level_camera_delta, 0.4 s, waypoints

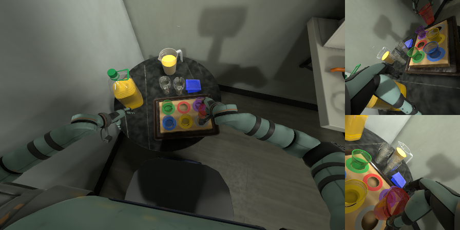R 142 561 231, 0 100 0, -12 0 99, 60, tips 13 3 105, 18 76 106, 3 76 105. L -266 555 178, 0 100 0, -56 0 -83, 81, tips 13 10 103, 18 -89 104, 3 -89 105. Base. Head 9 50. Camera 1158, -5 94 34, 100 5 0

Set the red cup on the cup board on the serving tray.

R406515579500500500486t501509500i500494500m500496500 L499501500500500500500 B500500500
